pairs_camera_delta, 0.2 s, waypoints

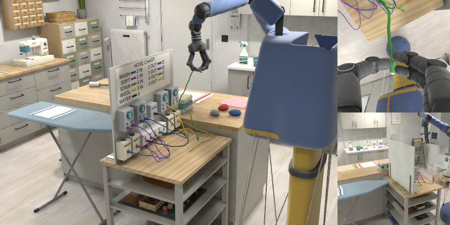R 182 -248 2482, 11 98 17, 87 -18 46, 3, tips 0 -16 159, 15 7 162, -15 14 161. Base. Camera 1134, -2 -95 -32

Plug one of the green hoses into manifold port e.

position x=+0 y=+0 z=-1 rotation rx=+0.2 ry=+0.0 rz=-0.4 grip=-3 thumb thumb_x=+0 thumb_y=+9 thumb_z=-4 index index_x=+0 index_y=-8 index_z=-6 middle middle_x=+0 middle_y=-8 middle_z=-4 | base forward=+0 left=+0 turn_left=+0.1
